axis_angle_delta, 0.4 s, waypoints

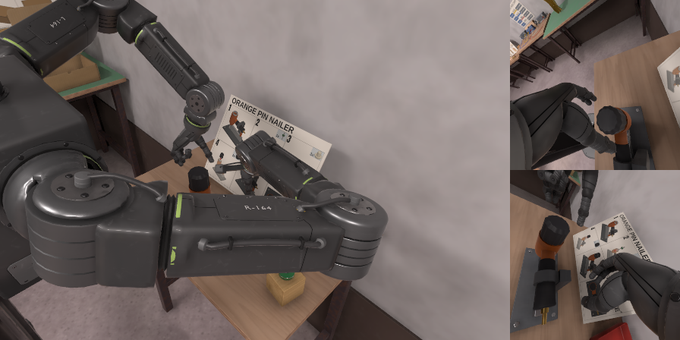R 482 -28 217, 0 0 -100, 64 77 0, 31, tips 13 18 104, 20 62 106, 5 61 105, -8 34 56, -18 33 50. L 432 123 241, 14 -22 -97, 51 -82 26, 76, tips 13 5 104, 20 -83 105, 5 -84 105, -9 -34 55, -18 -33 50. Base. Camera 32 -501 795, 55 55 -63, 71 -70 1

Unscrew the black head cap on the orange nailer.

right position: 0.0 0.0 0.0; gripper: 3.2; thumb: 0.0 0.0 0.0; index: 0.0 0.0 0.0; middle: 0.0 0.0 0.0; ring: 0.0 0.0 0.0; little: 0.0 0.1 0.0
left position: 0.1 -0.1 -5.2; rotation: -0.13 0.43 0.89 0.2; gripper: 7.6; thumb: 0.0 0.0 0.0; index: 0.0 0.0 0.0; middle: 0.0 0.0 0.0; ring: 0.0 0.0 0.0; little: 0.0 0.0 0.0
base: 0.0 0.0 0.0
